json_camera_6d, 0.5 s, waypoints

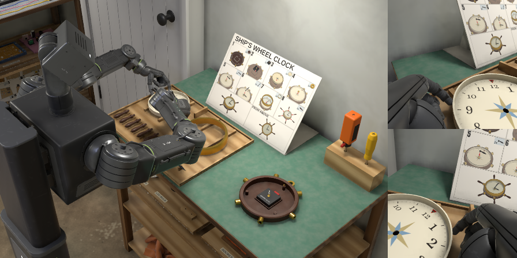R -62 -62 2024, -20 42 88, 90 -28 33, 40, tips 12 3 105, 13 75 106, 5 37 62, -8 34 56, -18 33 50. L -133 -152 2140, 28 96 3, -90 27 -33, 41, tips 12 -3 105, 13 -76 105, 6 -37 62, -9 -33 55, -18 -33 50. Base. Camera 2054, -1 -78 -63
{"right": {"position": [-0.062, -0.062, 2.024], "rotation": [-0.388, -0.861, 0.328, 0.901, -0.279, 0.333], "gripper": 0.040, "thumb": [0.012, 0.003, 0.105], "index": [0.013, 0.075, 0.106], "middle": [0.005, 0.037, 0.062], "ring": [-0.008, 0.034, 0.056], "little": [-0.018, 0.033, 0.050]}, "left": {"position": [-0.133, -0.152, 2.140], "rotation": [0.327, -0.066, -0.943, -0.903, 0.273, -0.333], "gripper": 0.041, "thumb": [0.012, -0.003, 0.105], "index": [0.013, -0.076, 0.105], "middle": [0.006, -0.037, 0.062], "ring": [-0.009, -0.033, 0.055], "little": [-0.018, -0.033, 0.050]}, "base": [0.000, 0.000, 0.000]}

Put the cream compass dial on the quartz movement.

{"right": {"position": [-0.063, -0.065, 2.025], "rotation": [-0.388, -0.862, 0.326, 0.901, -0.280, 0.333], "gripper": 0.040, "thumb": [0.012, 0.003, 0.105], "index": [0.013, 0.075, 0.106], "middle": [0.005, 0.037, 0.061], "ring": [-0.008, 0.034, 0.055], "little": [-0.018, 0.033, 0.049]}, "left": {"position": [-0.131, -0.151, 2.137], "rotation": [0.328, -0.067, -0.942, -0.902, 0.273, -0.333], "gripper": 0.040, "thumb": [0.014, -0.004, 0.105], "index": [0.012, -0.076, 0.105], "middle": [0.006, -0.037, 0.062], "ring": [-0.009, -0.034, 0.055], "little": [-0.018, -0.033, 0.050]}, "base": [0.000, 0.000, 0.000]}
